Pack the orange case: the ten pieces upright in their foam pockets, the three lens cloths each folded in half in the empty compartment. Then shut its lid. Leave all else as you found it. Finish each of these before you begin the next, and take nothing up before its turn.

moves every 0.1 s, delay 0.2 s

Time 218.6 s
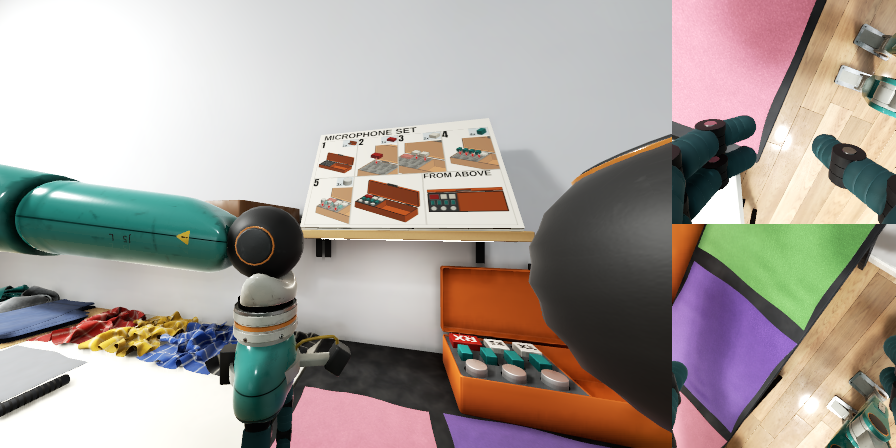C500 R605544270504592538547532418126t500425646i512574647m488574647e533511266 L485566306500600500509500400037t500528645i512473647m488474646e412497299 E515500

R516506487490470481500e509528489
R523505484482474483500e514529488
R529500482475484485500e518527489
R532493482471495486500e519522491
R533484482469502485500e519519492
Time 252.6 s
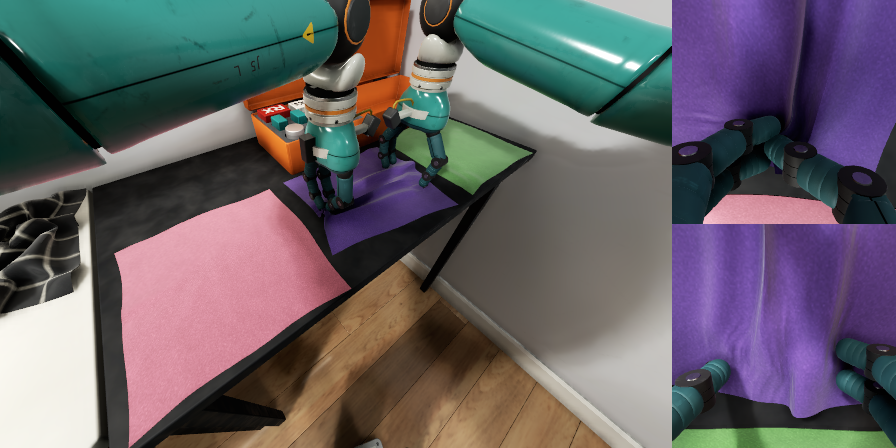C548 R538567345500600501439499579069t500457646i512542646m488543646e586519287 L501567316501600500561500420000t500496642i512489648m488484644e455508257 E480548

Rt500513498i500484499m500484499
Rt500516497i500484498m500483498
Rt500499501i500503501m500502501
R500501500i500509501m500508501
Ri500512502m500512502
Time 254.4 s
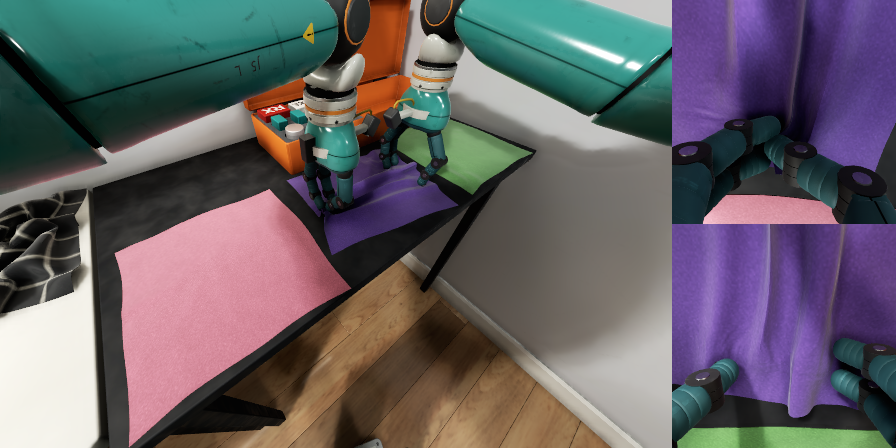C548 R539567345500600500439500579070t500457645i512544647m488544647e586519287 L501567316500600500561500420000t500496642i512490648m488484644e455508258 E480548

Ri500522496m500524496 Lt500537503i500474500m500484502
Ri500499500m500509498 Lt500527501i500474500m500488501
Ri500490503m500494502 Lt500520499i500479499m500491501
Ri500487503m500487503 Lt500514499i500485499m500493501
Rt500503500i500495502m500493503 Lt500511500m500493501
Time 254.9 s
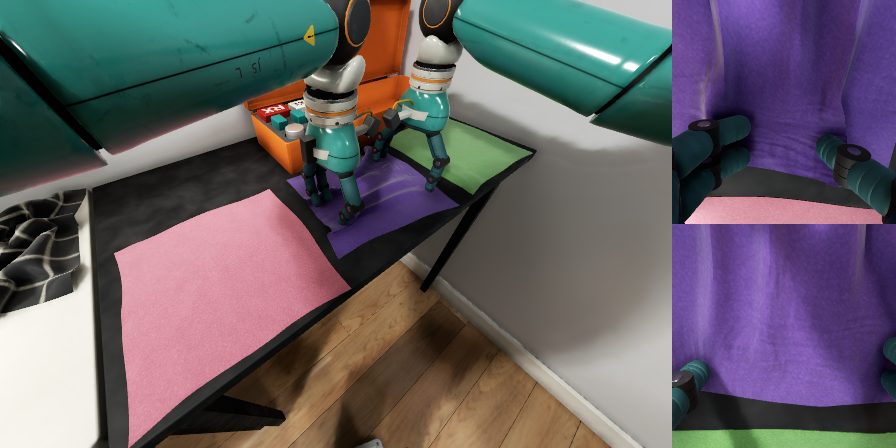C548 R538567345500600500439500579111t500441646i512567645m488571644e586519287 L501568316500600500561500420050t500534645i512464646m488469646e455508257 E480548

Rt500510501i500492502m500492503 Lt500503501i500499501m500498501
Rt500516501i500488502m500489503 Lt500489500i500509501m500505500
Rt500496500i500497500m500496500 Lt500480498i500515500m500511499
Rt500495500i500498500m500497500 Lt500479497i500515499m500513498
Rt500501500i500494500m500492500 Lt500485497i500512498m500513497
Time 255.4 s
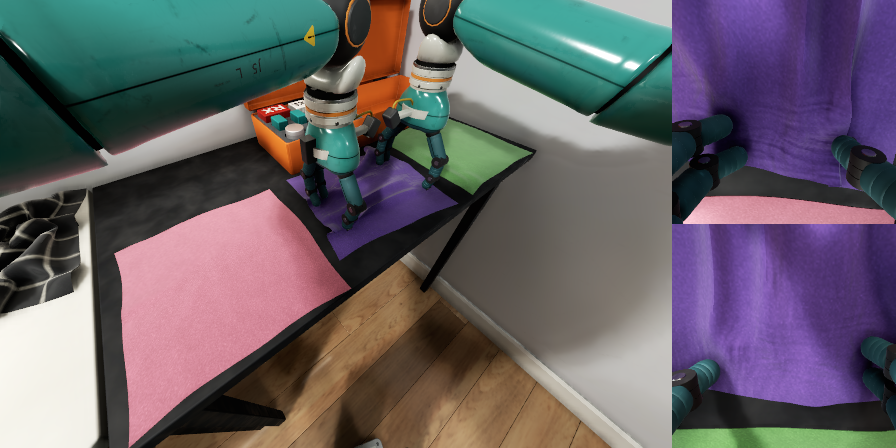C548 R538567345500600500439500579092t500450646i512556647m488560647e586519287 L501568316500600500561500420050t500534645i512463646m488469646e455508257 E480548

Rt500513500i500488501m500487501 Lt500493499i500508499m500509499
Rt500510500i500490501m500490501 Lt500498501i500505500
Rt500504500i500493500 Lt500501502
Rt500498500i500497500m500497500 Lt500502502i500501501m500501501
Rt500496500i500499500m500498500 Lm500500501
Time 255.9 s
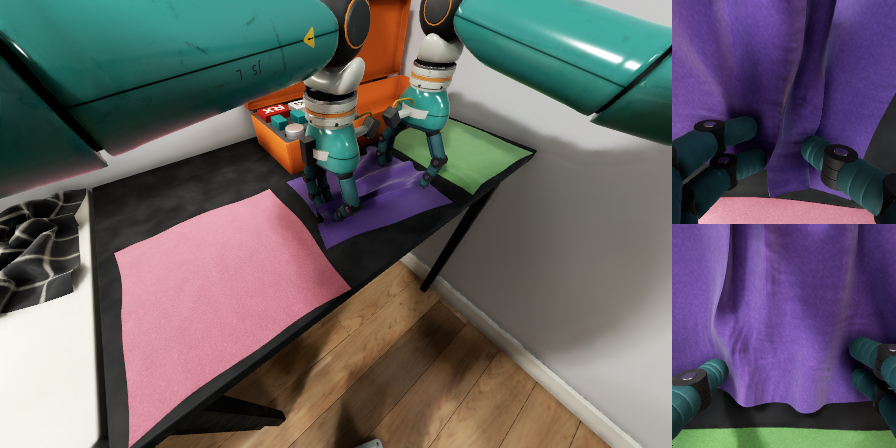C548 R538567345500600501439499579081t500453646i512549647m488554647e586519287 L501568316500600500561500420025t500521644i512474645m488482645e455508257 E480548

Lt500502501i500500501
Rt500499499 Lm500500501
Rt500499499
Lt500502501
Rm500498500
Rt500499500
Rt500490500i500510499m500505499
Ri500512499m500506499
Ri500513499m500507499
Ri500513499m500504500
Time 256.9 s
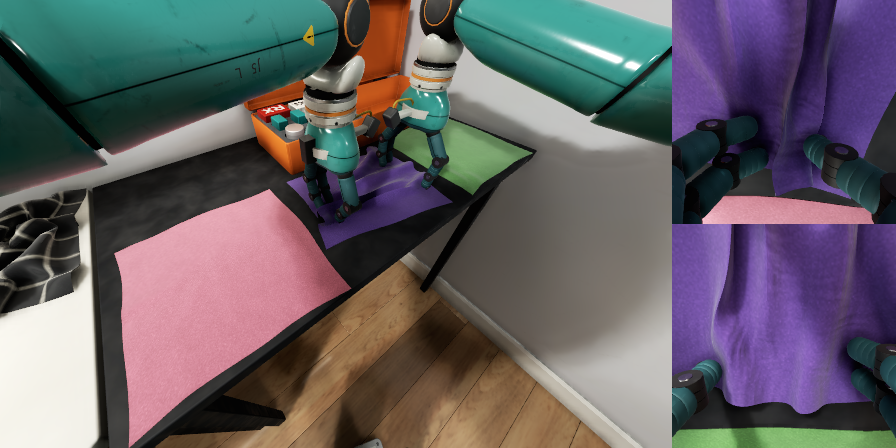C548 R538567345500600501439500579091t500445646i512551647m488555647e586519287 L501568316500600500561500420026t500522645i512475646m488482646e455508257 E480548

Ri500510499m500500501
hold
Ri500503499m500499500
Ri500496500m500499500
Rt500510500i500490501m500492500 L500501500m500499500
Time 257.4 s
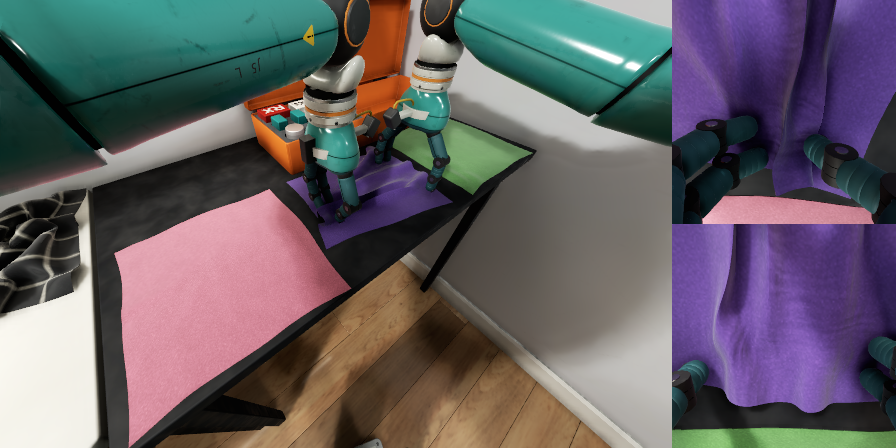C548 R538567345500600501439500579105t500440646i512565646m488559647e586519287 L501568316500600500561500420026t500522645i512475646m488482646e455508257 E480548

R500501500498500499500t500512500i500486501m500488500 L500499500t500504501i500499501m500495501
Rt500509500i500487500m500488500 L500497501t500506501i500498501m500491501
Rt500505500i500488500m500487500 L499495502t500506500i500498500m500491500
R501501499i500488500m500487500 L498495503t500504500m500494500
Rt500503500i500487501m500487501 L497498506
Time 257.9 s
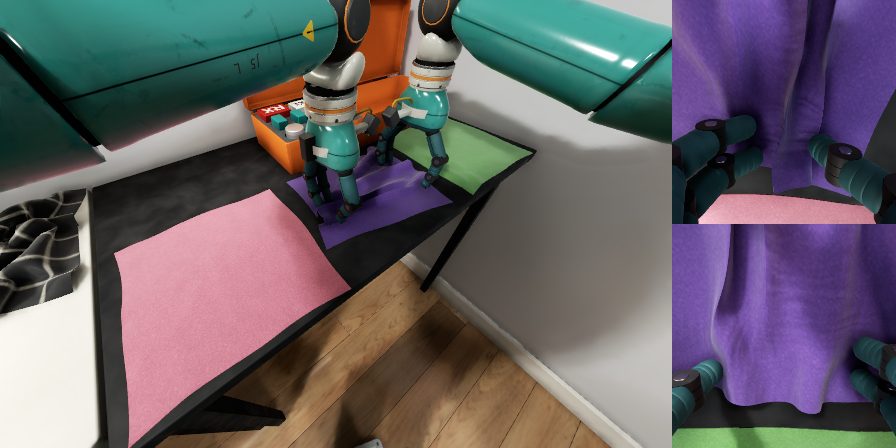C548 R538567345500600499439501579083t500450646i512550646m488551646e585519288 L501567316500600500561500420036t500527646i512473647m488475647e455507258 E480548

Rt500505500i500488501m500488501 L496500506
Rt500507500i500495500m500495500 L497501504
Rt500508500i500495500m500495500 L498502503
Rt500508500m500495500 L499503501
Rt500503499i500492499m500492499 L500503500
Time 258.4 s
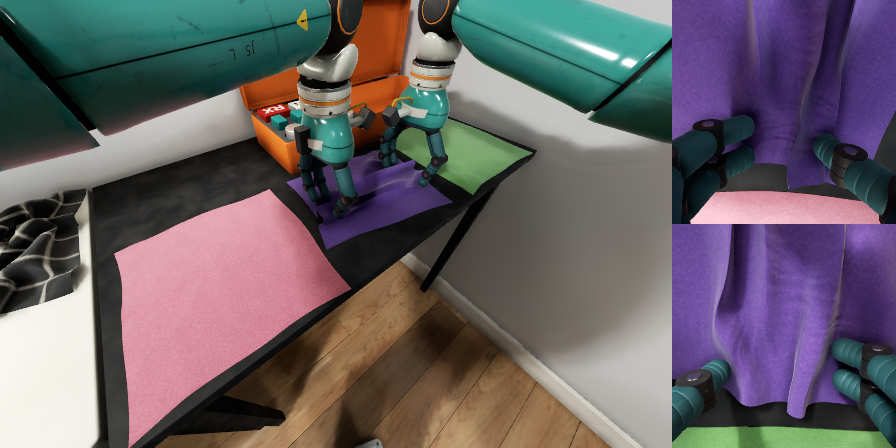C548 R538567345501600499439501579065t500458646i512540647m488541647e585519288 L499566319501600500560500420039t500529646i512472646m488473647e455506259 E480548

Rt500509498i500486498m500486498
Rt500515497i500482497m500482497
Rm500485498
Rt500508499i500492499
Rt500502501i500495501m500495501
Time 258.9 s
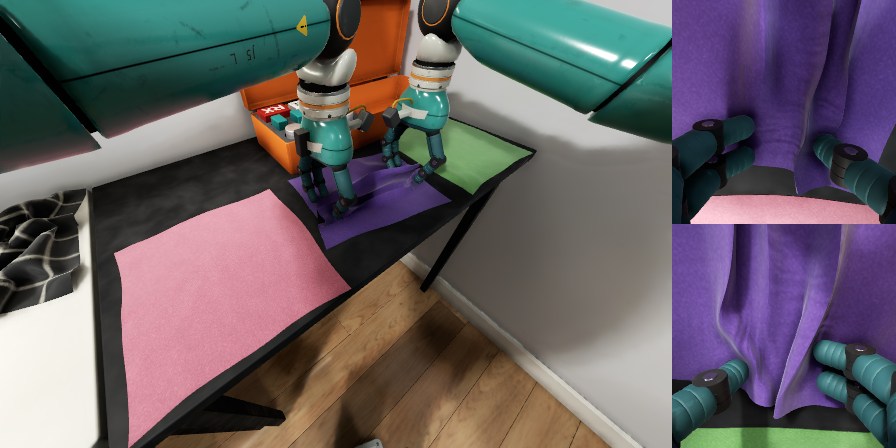C548 R538567345501600499439501579033t500473643i512523644m488524644e585519288 L499567319501600500560500420039t500529646i512472646m488473647e455506259 E480548

Rt500499501
Rt500498501i500499501
Rt500499501i500499501m500499501
Rt500499501
Rt500499501i500500501m500500501
Rt500503500i500497500m500497500 L500501500t500495500i500505500m500505500
R500501500t500510498i500493498m500492498
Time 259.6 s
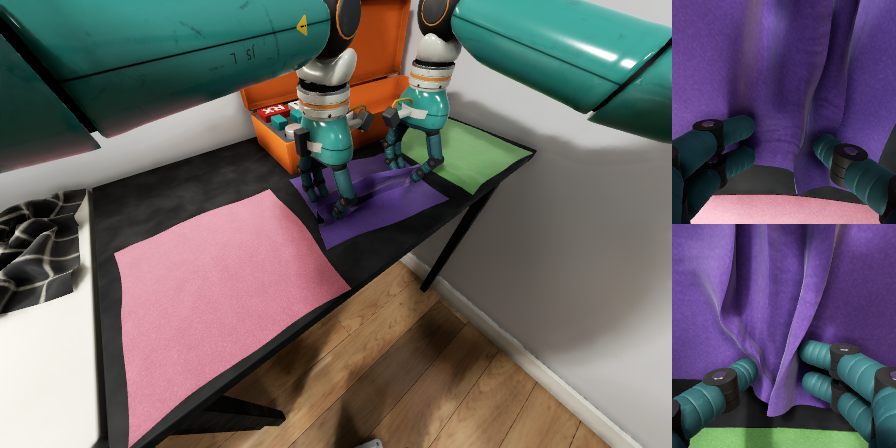C548 R538567345501600499439501579028t500474645i512518646m488520646e585519288 L499567319500600500560500420039t500529646i512472646m488473647e455506259 E480548

Rt500516495i500488496m500488496 L501501500t500495500m500505500
Rt500514495i500488496m500488496 L501501500t500495500i500505500m500505500
Rt500510497i500491497m500491498 Lt500495500i500505500m500505500
Rt500506499i500493499m500494499 Lt500495500m500505500
Rm500495499 Lt500495500i500505500m500505500
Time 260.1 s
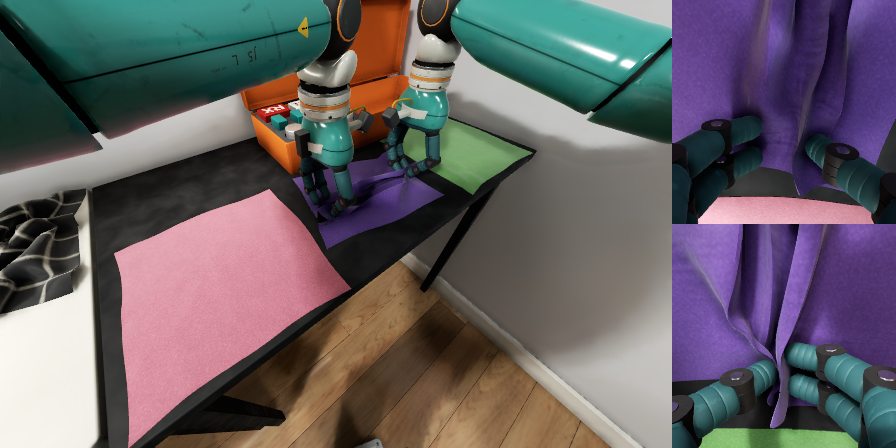C548 R538567345501600499439501579001t500489640i512507643m488507643e585519288 L499567319500600500560500420025t500521646i512479646m488480647e455506259 E480548

Rt500505499i500494499m500494499 Lt500495500i500505500m500505500
Rt500506498i500494498 Lt500495500m500505500
Ri500494498m500494499 Lt500495500i500505500m500505500
Rt500507498i500493498m500493498 Lt500495500i500505500m500505500
Lt500495500i500505500m500505500
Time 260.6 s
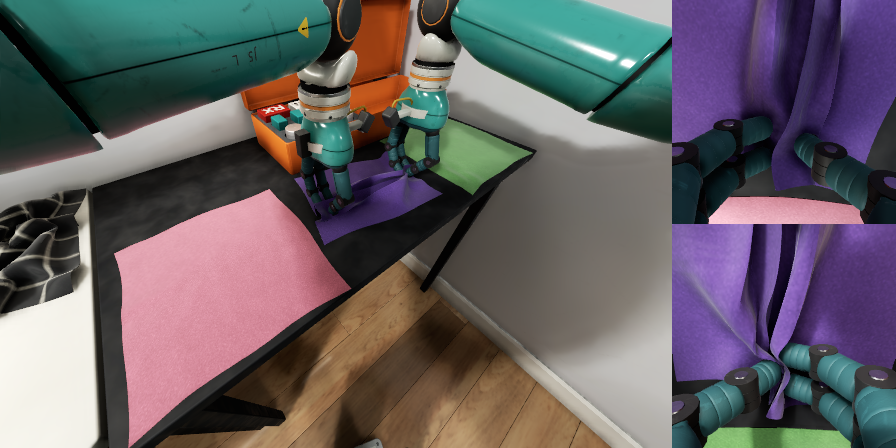C548 R538567345501600499439501579000t500489642i512505644m488506644e585519288 L499567319501600500560500420011t500514646i512485646m488487647e455506259 E480548

Rt500508497 Lt500495500i500505500m500505500
Rt500509497i500492497m500492497 Lt500495500i500505500m500505500
Lt500495500i500505500m500505500
Lt500494500i500505500m500506500
Rt500510496 Lt500498499i500506500m500506500
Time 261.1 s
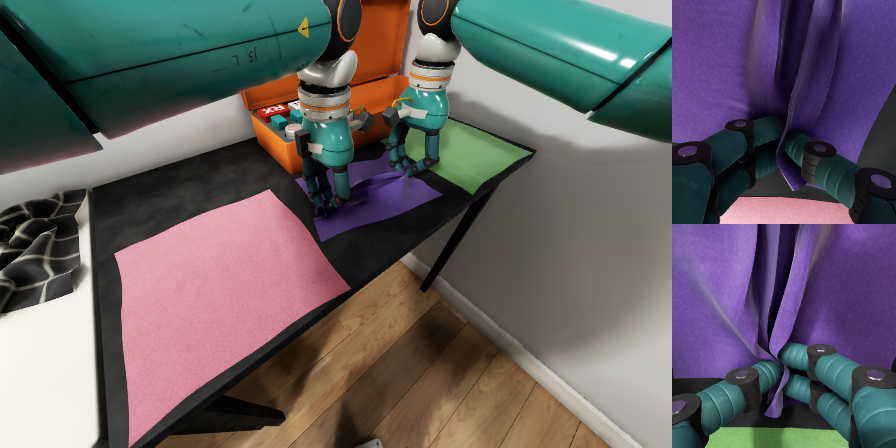C548 R538567345501600499439501579000t500489643i512504645m488505645e585519288 L499567319501600500560500420000t500509646i512492647m488493647e455506259 E480548

Ri500491497m500491497 Li500507499m500507499
Lt500496498i500506498m500504498
Ri500491496 Lt500489496i500507497m500507497
Rt500511495i500491496m500491496 Lt500482492i500511494m500511494
Lt500478490i500514493m500514493
hold
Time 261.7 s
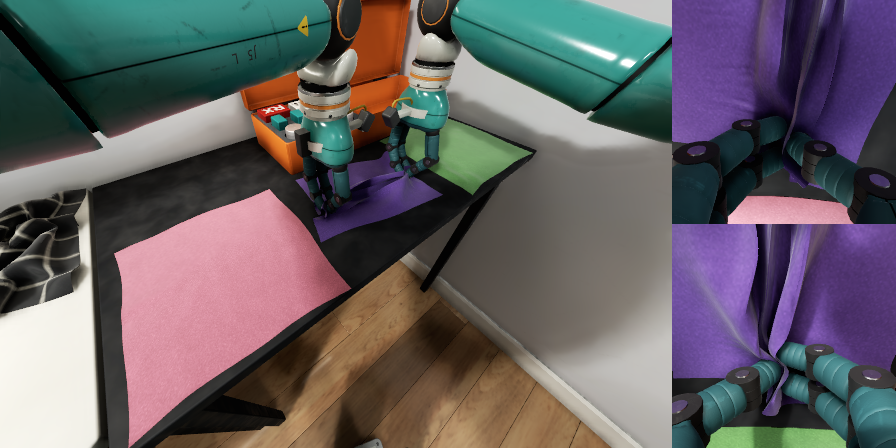C548 R538567345501600499439501579000t500489643i512503645m488505645e585519288 L499567319501600500560500420000t500509647i512494648m488496648e455506259 E480548

Lm500514493
Lt500480490
R500499500 L499499500501500500500
R500494501502500501500 L500494498503500501500
R499487502504500503500m500491496 L500488497505500501500
R500482501506500505500 L501482496507500501500
R500479501506500505500 L502479496508499501500
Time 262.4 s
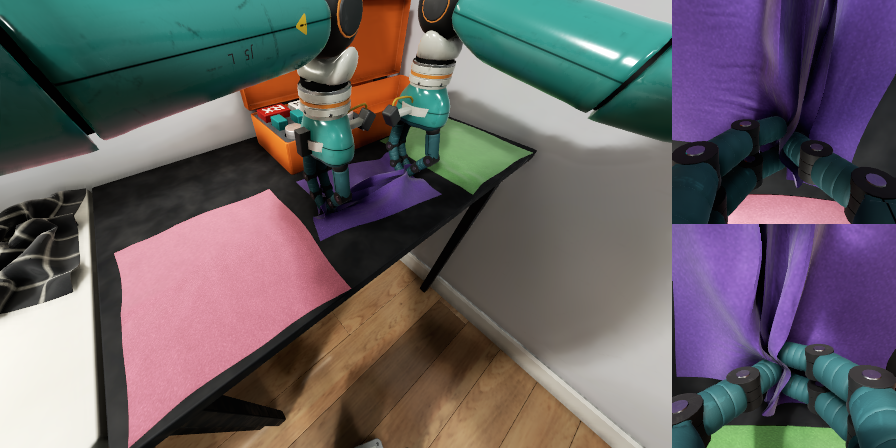C548 R538565345500600501439499579000t500490643i512503645m488504645e587518287 L499565318500600503560503420000t500508647i512494648m488496647e452507258 E480548

R500479502506501505500 L502479497508499501500e486498500
R499480502507501505500 L501481498508499501500e486495502
R499480501508500506500 L500481498509499502500e487494502
R500480500508500506500 L500481499510499503500e487490504
R501481500508500506500 L500481499511499503500e487486506
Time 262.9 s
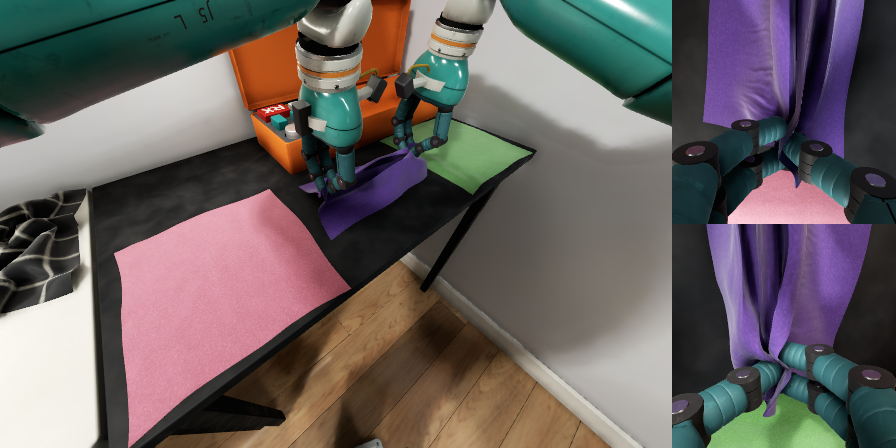C548 R537554346490599514440483578000t500490643i512503645m488504645e593519285 L500554317498598519562517423000t500507647i512494648m488496647e445506258 E480548

R500482501508500506500 L499482499510498503500e487484506
R500482501507500506500 L499482500510498502500e489483506
R500485500507500506500 L499485501509499502500e491484506
R501489500506500505500 L499489501507499502500e494487505
R501494500 L499493501504499501500e496492503
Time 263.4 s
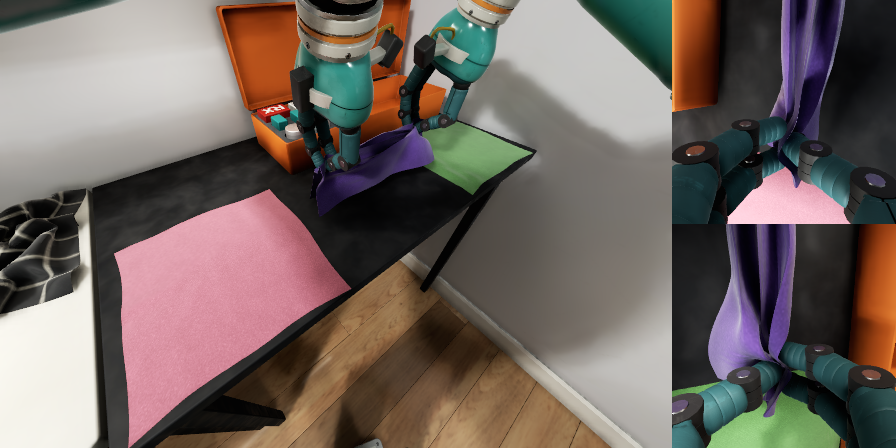C548 R537543347479593528443465574000t500490643i512503645m488504645e598520281 L500543317492592539563535430000t500507646i512494648m488496647e438498261 E480548

R500497500501500501500
hold
R500502501 L500501501500500500500
hold
R500503501 L500502502500500500500
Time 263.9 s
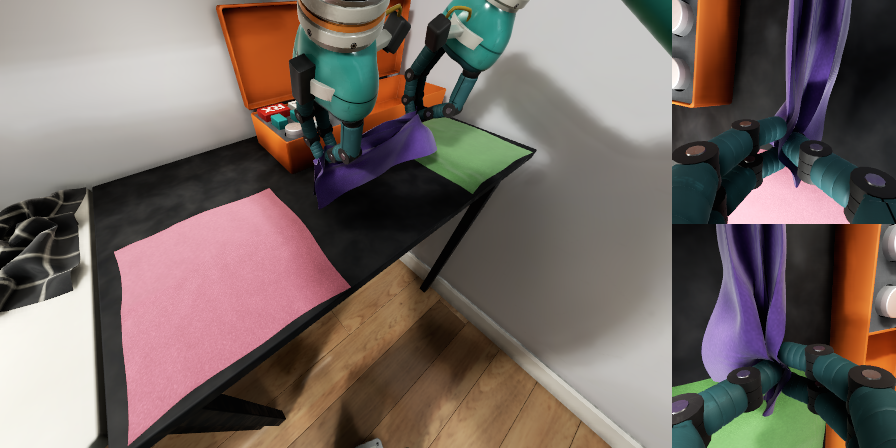C548 R537539347475591533445459572000t500490643i512503645m488504645e600520280 L500541317491590543563539432000t500507646i512494648m488496647e438496262 E480548

hold
hold
L500500501
Le502506498
L501499501e503510496
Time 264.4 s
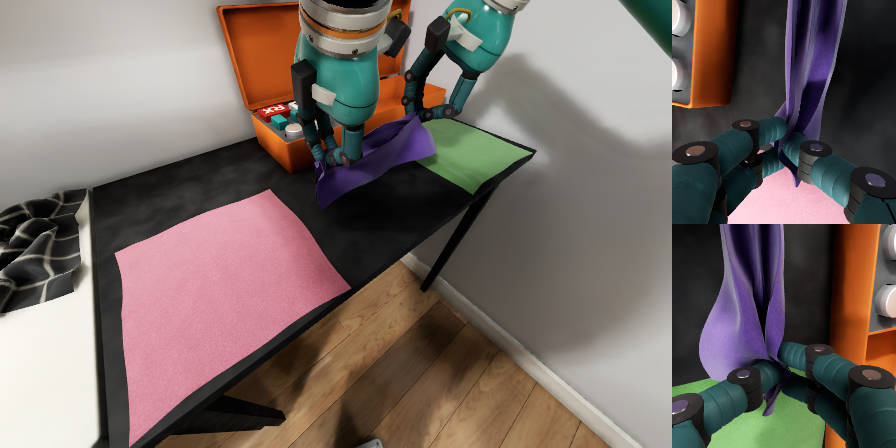C548 R537540347475591533445459572000t500490643i512503645m488504645e600520280 L500542317491590543563538432000t500507646i512494648m488496647e438497262 E480548

L501503499e503511497
hold
hold
hold
hold
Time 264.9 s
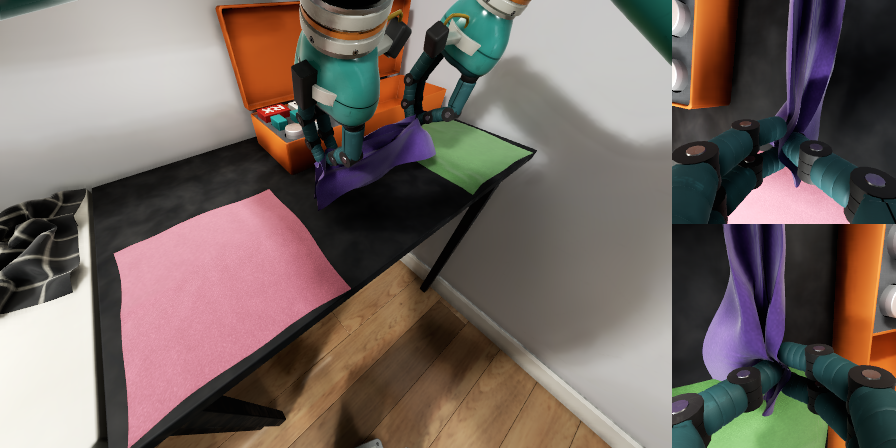C548 R537541347475591532445459573000t500490643i512503645m488504645e599520280 L500542317491590543563538432000t500507646i512494648m488496647e439500261 E480548

L500500500
hold
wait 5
E504497
E522484
E551462
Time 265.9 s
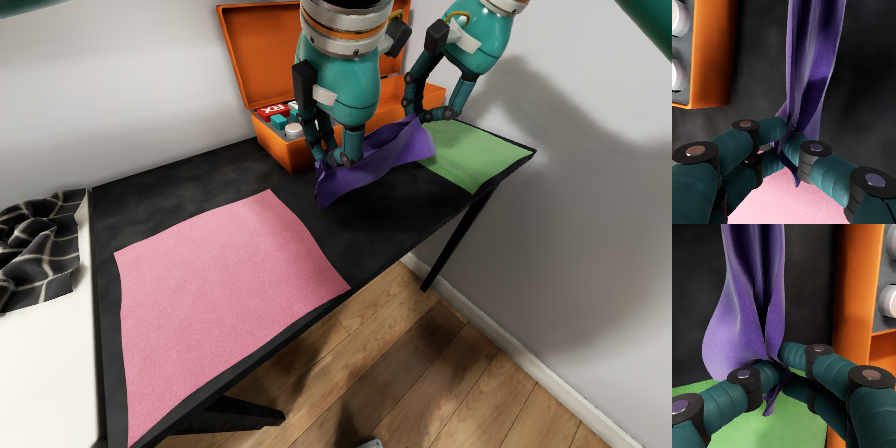C548 R538541347475591532445459573000t500490643i512503645m488504645e600520279 L500542317491590543563539432000t500507646i512494648m488496647e439500261 E480548

E585438
E613417
E630405
E634403
E622412
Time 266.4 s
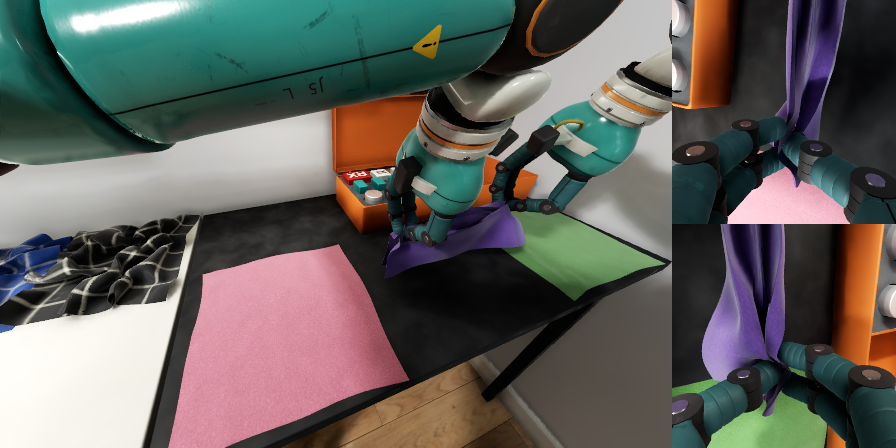C529 R586548317492591540482459590000t500490643i512503645m488504645e612528230 L539550307511590542527539412000t500507646i512494648m488496647e460507283 E506529

E597430
E561456
hold
hold
hold
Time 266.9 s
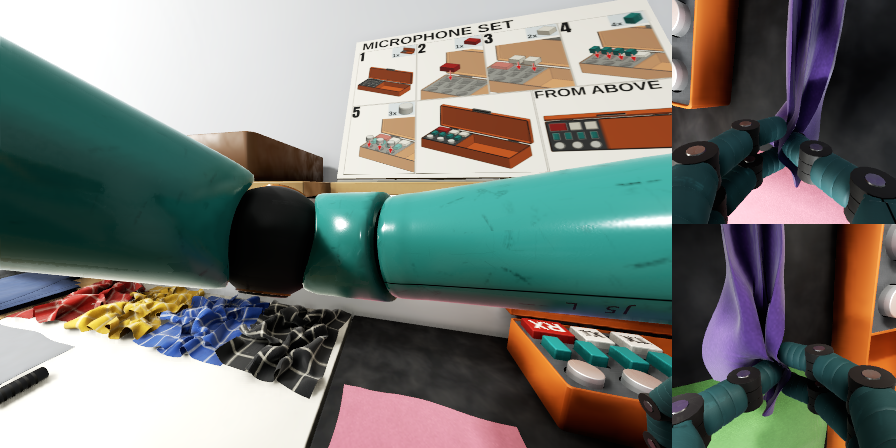C508 R619556269512591539526459587000t500490643i512503645m488504645e601536179 L573558281529590533482539409000t500507646i512494648m488496647e491516298 E534509

hold
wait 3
Le499509495
L501500499e498519488
Le497524483
L500499499e497523482
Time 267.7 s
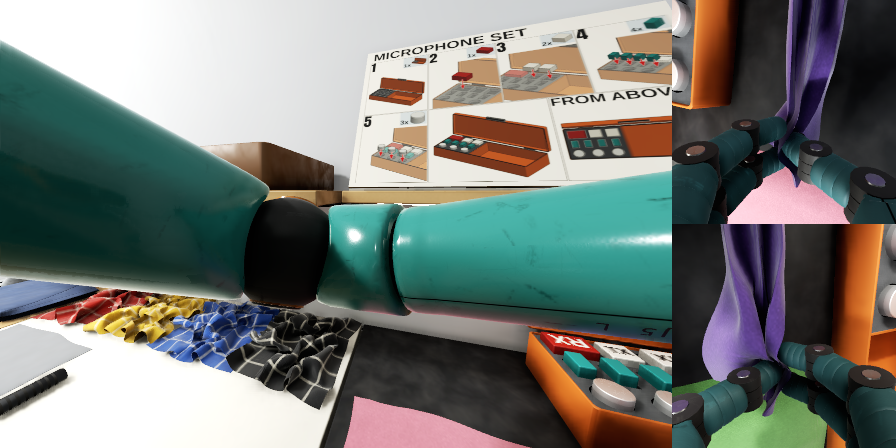C508 R619557267512591539527459587000t500490643i512503645m488504645e600536178 L573558280530590532481538410000t500507646i512494648m488496647e492520295 E535508

Le498515488
hold
hold
hold
hold
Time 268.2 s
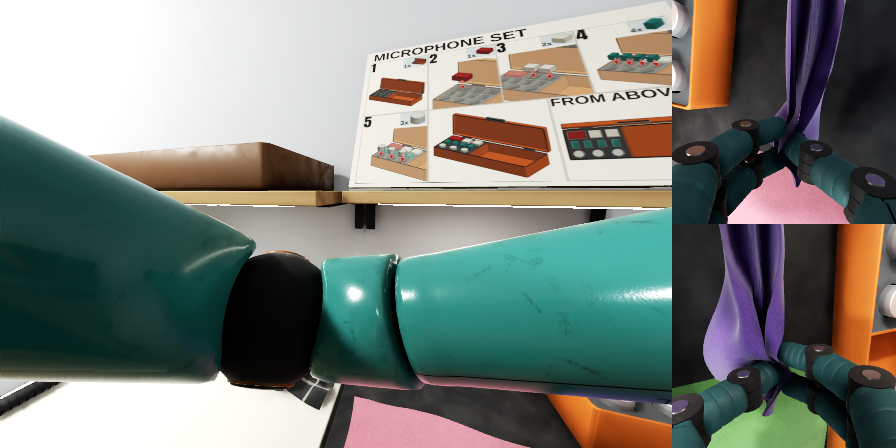C508 R619557267512591539527459587000t500490643i512503645m488504645e600536178 L573558280529590532481538410000t500507646i512494648m488496647e491526290 E535508

hold
Re498502503
Re492509507
Re486514511
Re484515513
Re487510511
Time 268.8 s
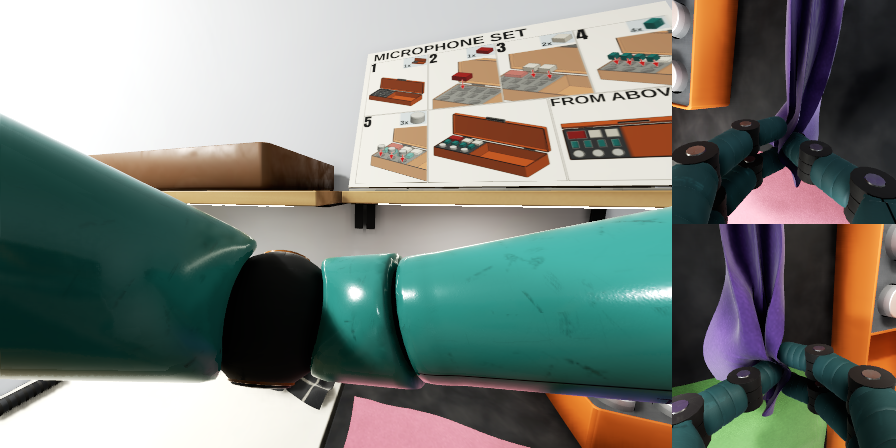C508 R619557267512591539527459587000t500490643i512503645m488504645e597540180 L573558280529590532481538410000t500507646i512494648m488496647e491526290 E535508

hold
hold
hold
hold
hold
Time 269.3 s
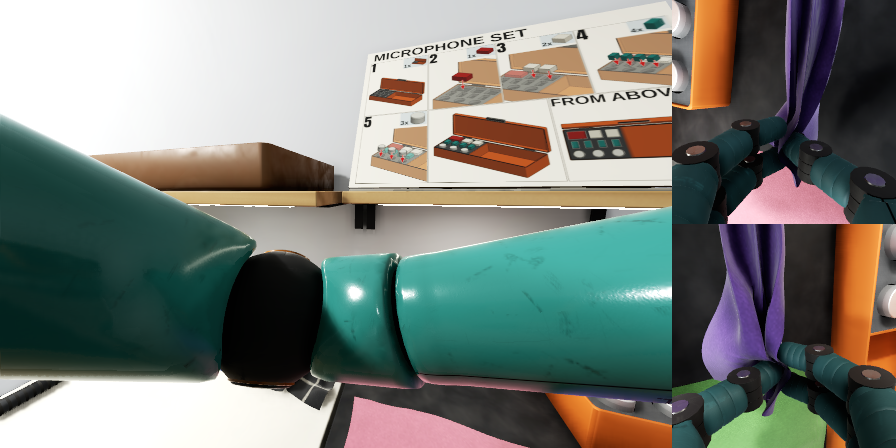C508 R619557267512591539527459587000t500490643i512503645m488504645e594543183 L573558280529590532481539410000t500507646i512494648m488496647e491526290 E535508

hold
E495502
E475513
E444530
E410549
E384563
R501500500 E372569
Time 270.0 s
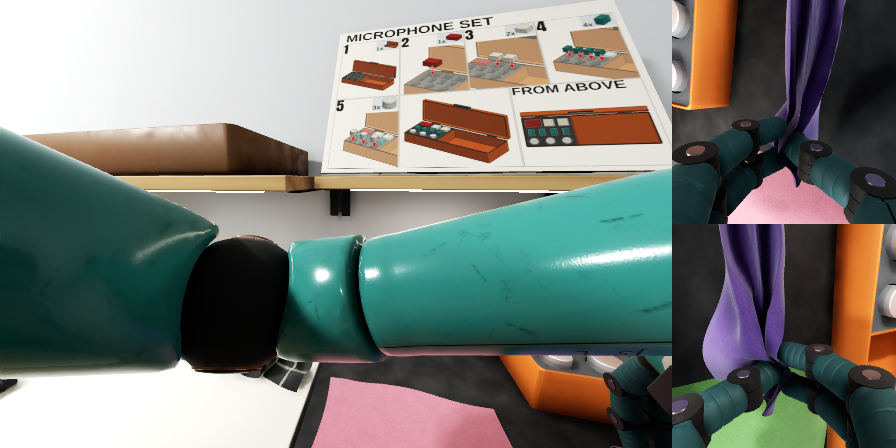C514 R609554289504591540510459591000t500490643i512503645m488504645e601540201 L562556292523590537500539408000t500507646i512494648m488496647e479524286 E524514

E376567
E395557
E427540
hold
hold
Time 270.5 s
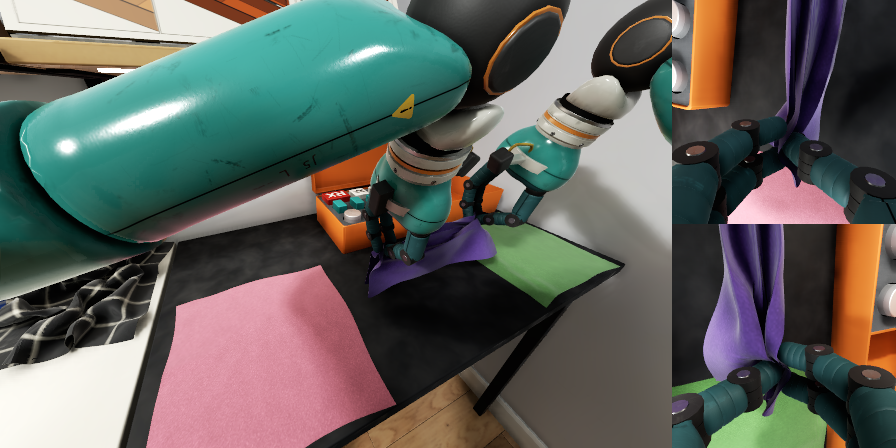C533 R554546339480591535456459580000t500490643i512503645m488504645e598532262 L513548314497590544553539424000t500507646i512494648m488496647e449516262 E488533

hold
hold
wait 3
B501499500
B503495499
B505489498
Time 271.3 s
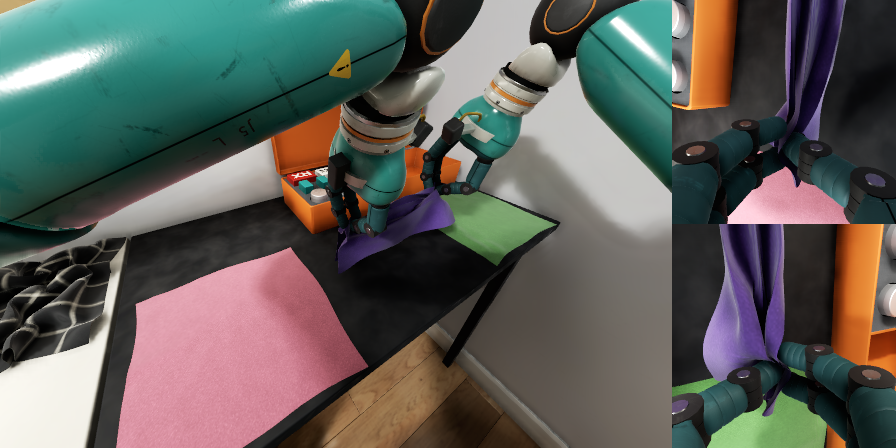C535 R548546342478591534451459577000t500490643i512503645m488504645e596531268 L508547315494590543557539427000t500507646i512494648m488496647e447515259 E485535

B508484497
B511479497
B514475496
B516471495
B517468495
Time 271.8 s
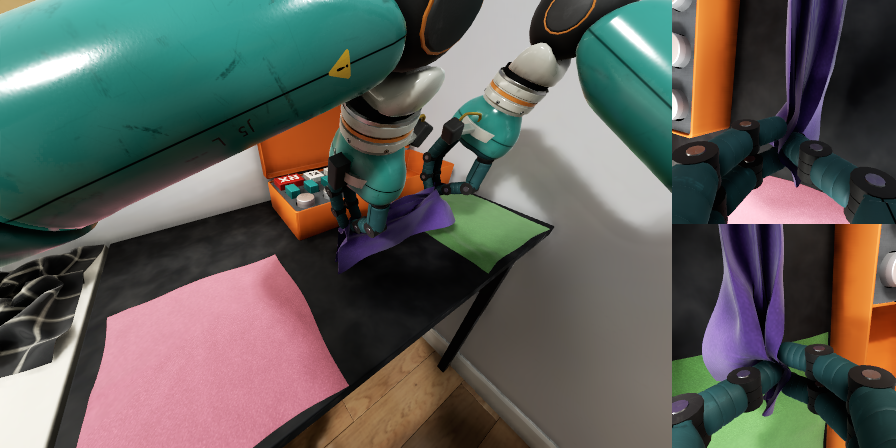C535 R548546342478591534451459577000t500490643i512503645m488504645e596531268 L508547315495590543557539427000t500507646i512494648m488496647e447515259 E485535

B518466495
B518465494
R500500500 B519464494
B519465494
B518466495
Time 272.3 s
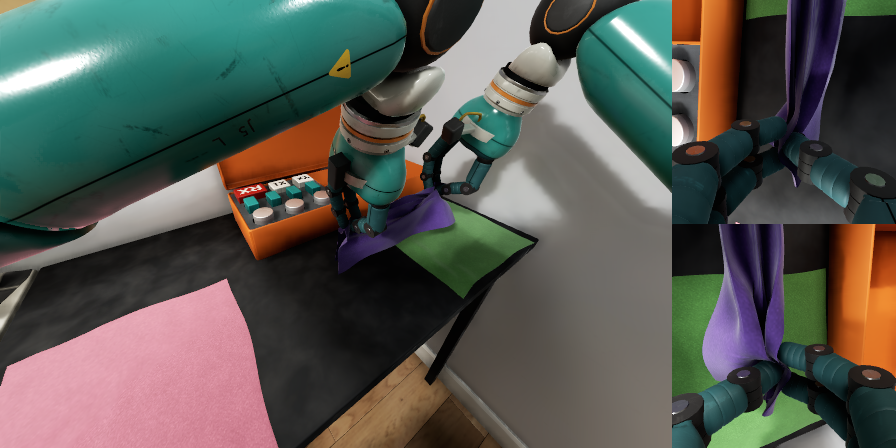C535 R548546342478591534451459577000t500490643i512503645m488504645e596531268 L508547315494590543557539427000t500507646i512494648m488496647e447515259 E485535

B516468495
B515471495
B513475496
B511480497
B509484497
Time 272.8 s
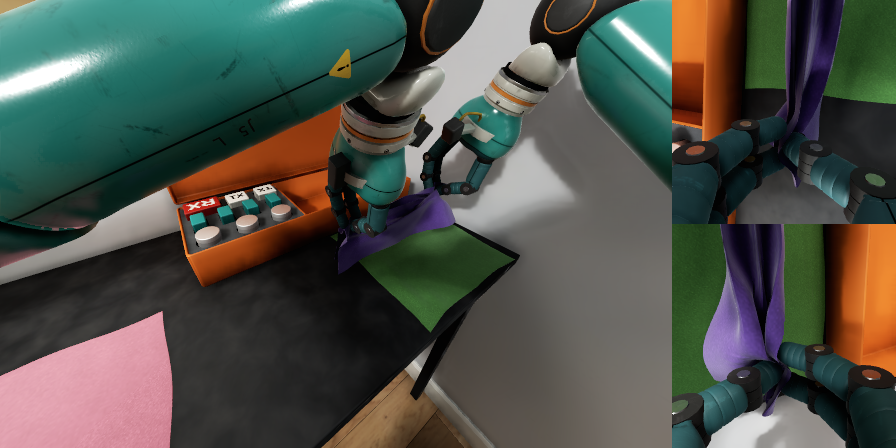C535 R548546342478591534451459577000t500490643i512503645m488504645e595531267 L508547315494590543557539427000t500507646i512494648m488496647e447515259 E485535

B506489498
B503495499
hold
hold
hold
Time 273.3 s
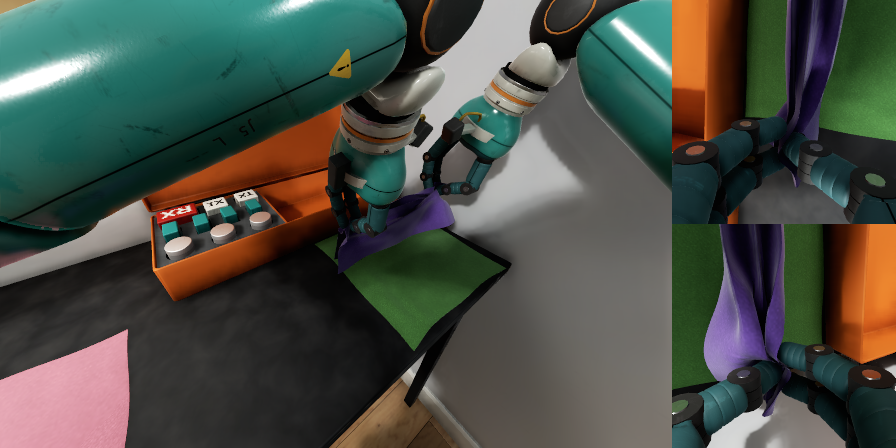C535 R548546342478591534451459577000t500490643i512503645m488504645e595531267 L508547315494590543557539427000t500507646i512494648m488496647e447515259 E485535

hold
hold
hold
hold
R498500504 L498500503
R496500508501499501500 L496500507501499501500e496492505
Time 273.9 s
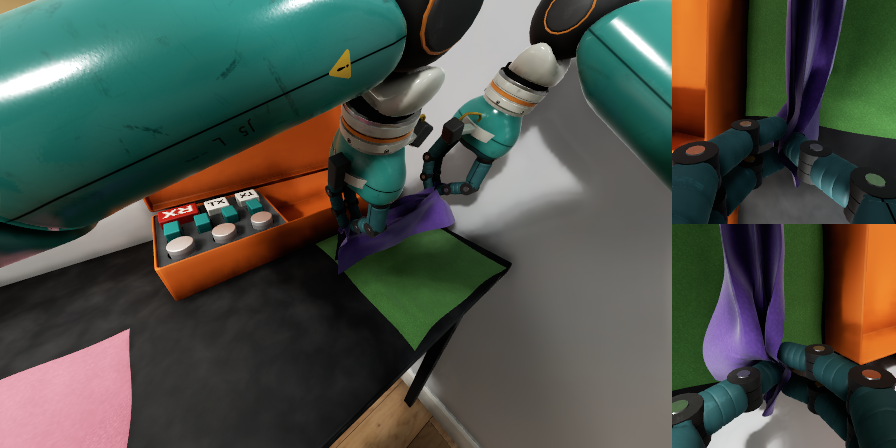C535 R548546342478591534451459577000t500490643i512503645m488504645e596531267 L508547315494590543557539427000t500507646i512494648m488496647e447515259 E485535

R493500512502499501500 L493500512501499502500e494485509
R491501515502499501500 L491500515501498502500e493483510
R490501516502499501500 L491500515502498502500e493482510
R490501517502499502500 L491501515502498502500e493482509
R490501516502499502500 L491500516502499502500e494482508
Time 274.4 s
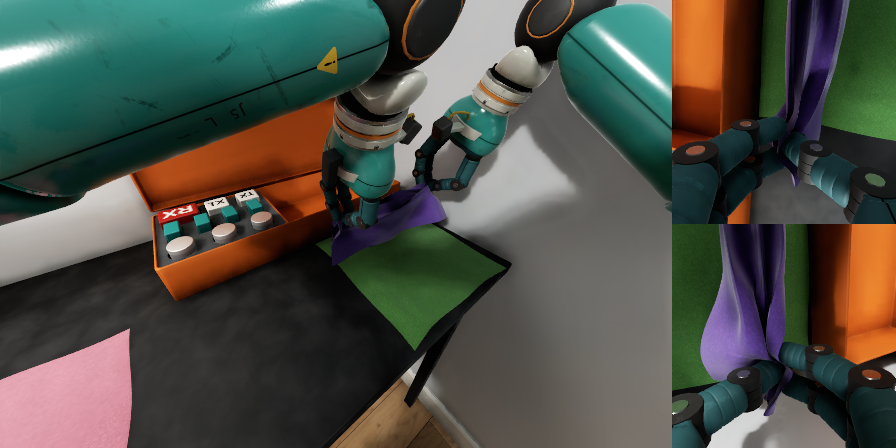C535 R544546347476590536450457576000t500490643i512503645m488504645e592530271 L505547320491589545558541429000t500507646i512494648m488496647e444508263 E485535

R490502516502499501500 L490500516502499502500e495482508
R490502516502498501500 L490500516502498502500e496483507
R490502516502498501500 L490500515
R490502516502499501500 L490500515501499502500
R489502515502499501500 L490500515502499502500
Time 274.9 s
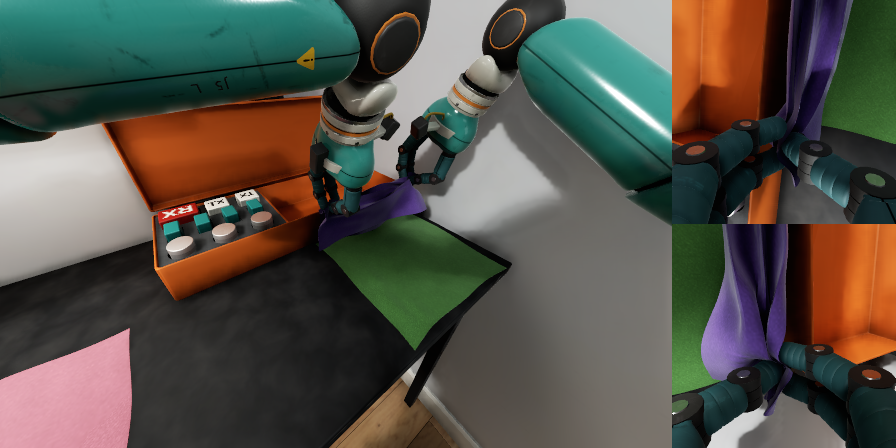C535 R539547357473588538450453573000t500490643i512503645m488504645e587528276 L500547329486587548558546433000t500507646i512494648m488496647e442499267 E485535

R489502515502499501500 L490500515502499502500
R490502515502500501500 L489501515
R489503515501500501500 L489502515501499501500
R488504516501500501500 L489503516
R489504516 L489504516500500501500
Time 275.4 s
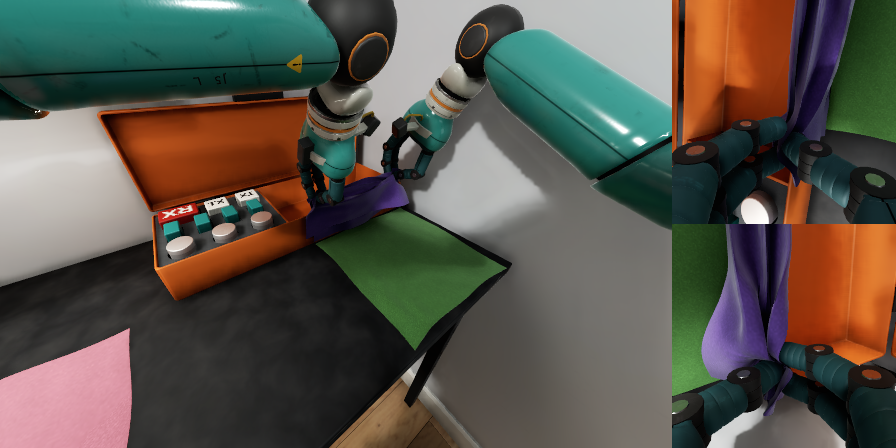C535 R533548365471587541449450570000t500490643i512503645m488504645e582525280 L494548337483585549557549435000t500507646i512494648m488496647e442497268 E485535

R489504515 L489504515
R489505514 L489505515500500501500
R490506514501500501500 L489506515
R490507514 L491507514
R491509513 L491508513501500501500
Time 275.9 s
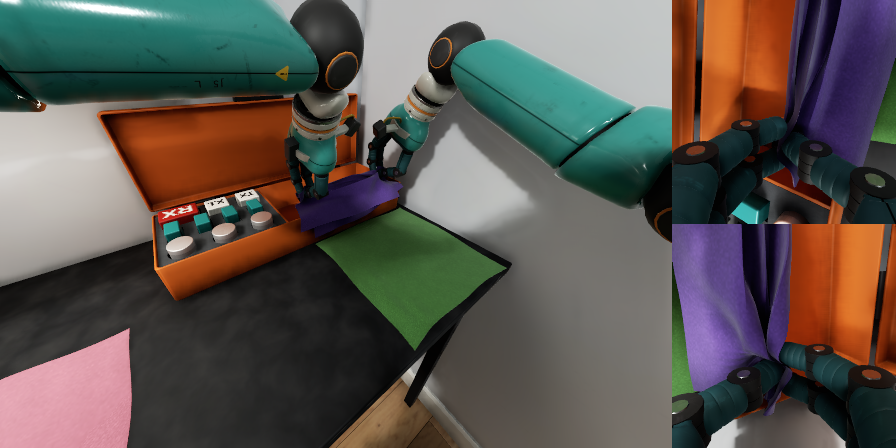C535 R526550374470586541450449570000t500490643i512503645m488504645e575521285 L488550346481585549557550435000t500507646i512494648m488496647e443496268 E485535

R491510513 L491509512
R491512512 L491511512500500501500
R492513511 L492513511
R492515510 L493514510
R493516509 L493515510499500500500
